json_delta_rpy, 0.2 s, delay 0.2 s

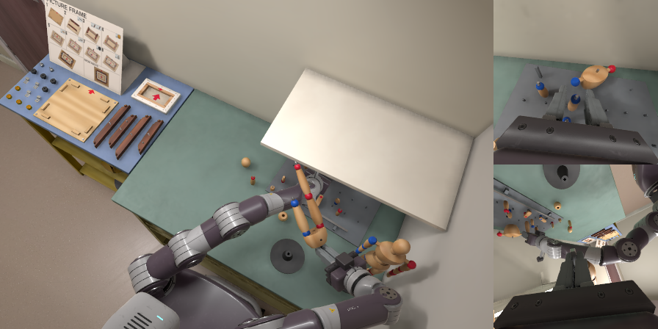R 345 -235 317, 37 73 -58, -85 52 11, 7. L 684 -141 90, 77 -8 -64, -11 -99 -1, 35. Base. Camera 57 -154 1284, 39 21 -90, 49 -87 0

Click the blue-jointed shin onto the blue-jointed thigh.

{"right": {"grip": 0.00}, "left": {"grip": 0.00}}
